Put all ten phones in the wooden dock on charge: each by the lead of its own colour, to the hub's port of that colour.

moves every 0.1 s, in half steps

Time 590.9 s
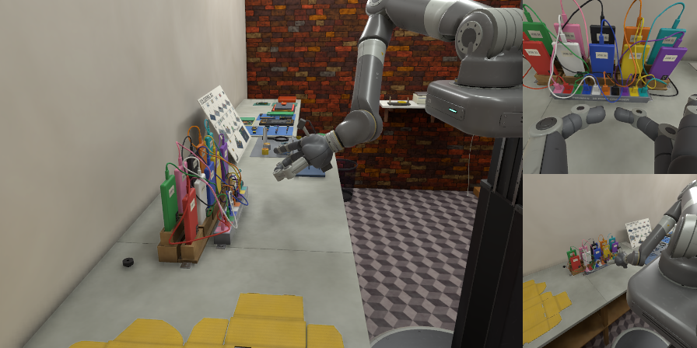C520 R507599526414551510512501599012t500481658i530625657m500517660r470625657e593487576

R498500501
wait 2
Rt500492500m500508500
Rt500486502m500514500
Rt500487501
hold
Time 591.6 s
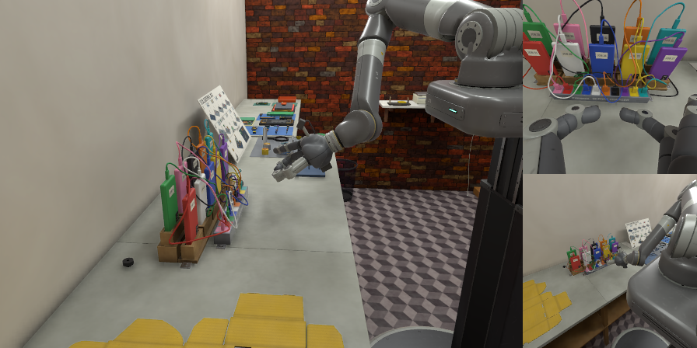C520 R506599526414551510512501599033t500471659i530625657m500528660r470625657e592487576

hold
hold
Rt500499499
hold
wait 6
R498504490497500499500t500508500m500492500
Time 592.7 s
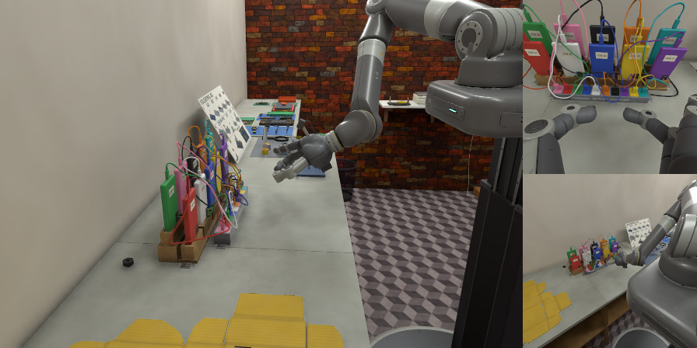C520 R506599526414551510512501599040t500468658i530625657m500531660r470625657e592487576

R495508478494502496500t500513500m500488500
R487514464491504493500m500488500
R475522452491504489500t500499500m500499499
R455530447494506485500t500500499i500498502m500495497r500497503
R440532447498506486500t500498500i500499500m500497500r500500501
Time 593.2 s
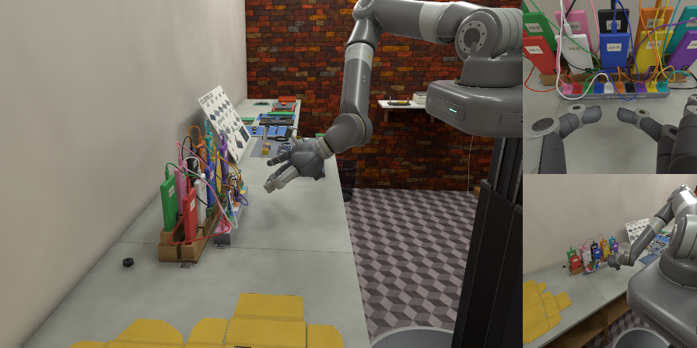C520 R499605515420559509517507598021t500475658i530624657m500520659r470624657e582491572

R436534458505504487500t500503500
R436530473509502490500t500504500i500501499r500501499
R439526485508502492500t500503499m500497499
R447522494507502495500t500507496i500501499m500489494r500498502
R457518501t500501499i500504497m500498499r500501499
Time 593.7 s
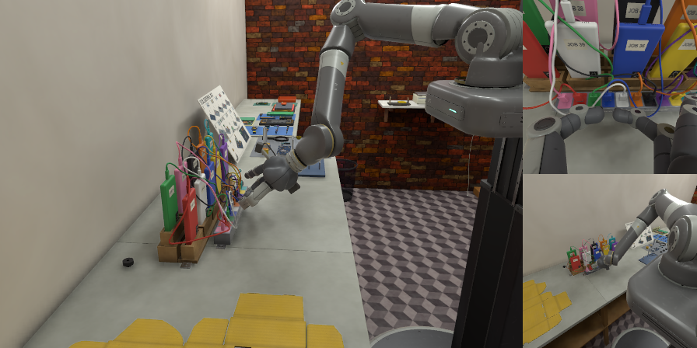C520 R483613510425564515519499598008t500481656i530621661m500512657r470622659e563495560

R463514505t500505498i500500499m500493497r500499501
R467510505t500500502i500505496m500506503r500502498
R471506504r500503497
R477504503m500506503r500503497
R482502503t500499501
